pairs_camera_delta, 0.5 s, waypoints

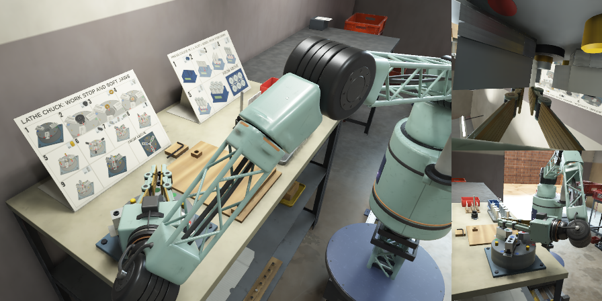R -172 62 838, -11 -49 86, -99 6 -10, 12. Base. Camera 701, 1 -81 -58

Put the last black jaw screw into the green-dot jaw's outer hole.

position x=+0 y=+5 z=+4 rotation rx=-0.2 ry=+0.0 rz=+0.0 grip=-12 | base forward=+0 left=+0 turn_left=+0.0
